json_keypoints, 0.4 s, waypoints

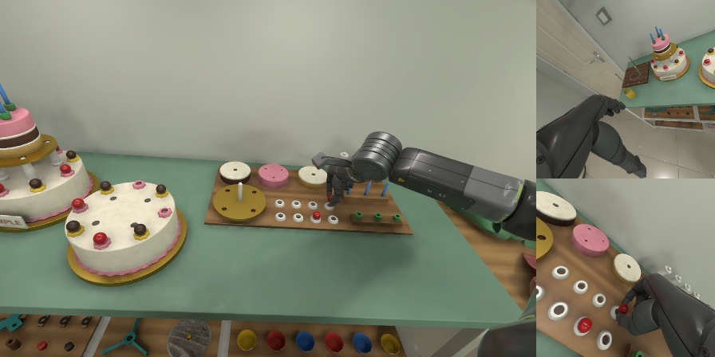R 453 -515 41, 0 0 -100, 86 -52 0, 6, tips 15 33 124, 16 64 125, 6 44 69, -10 40 61, -21 40 56. L 461 371 356, 0 0 -100, -100 0 0, 96, tips 15 12 123, 21 -106 124, 4 -106 125, -13 -107 122, -28 -104 102. Base. Head -35 30. Camera 139 -52 476, 63 -50 -59, -57 -82 8
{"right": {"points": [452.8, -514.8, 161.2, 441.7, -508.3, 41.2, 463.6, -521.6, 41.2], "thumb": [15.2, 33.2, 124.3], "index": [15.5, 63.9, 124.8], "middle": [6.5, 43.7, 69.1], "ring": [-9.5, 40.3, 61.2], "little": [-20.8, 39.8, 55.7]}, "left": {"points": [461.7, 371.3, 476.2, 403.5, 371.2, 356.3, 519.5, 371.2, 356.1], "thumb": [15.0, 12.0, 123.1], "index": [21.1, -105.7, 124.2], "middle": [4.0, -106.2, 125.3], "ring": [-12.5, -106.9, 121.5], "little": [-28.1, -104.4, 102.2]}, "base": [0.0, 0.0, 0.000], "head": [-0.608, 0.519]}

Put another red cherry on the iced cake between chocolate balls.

{"right": {"points": [481.8, -460.0, 222.3, 473.1, -455.3, 102.3, 490.9, -464.5, 102.3], "thumb": [15.5, 38.8, 122.9], "index": [16.4, 57.5, 123.1], "middle": [6.6, 43.6, 65.2], "ring": [-10.5, 41.2, 58.4], "little": [-20.9, 40.0, 53.0]}, "left": {"points": [461.3, 371.1, 476.4, 403.1, 371.0, 356.5, 519.1, 371.1, 356.3]}, "base": [-0.2, -0.1, 0.000]}
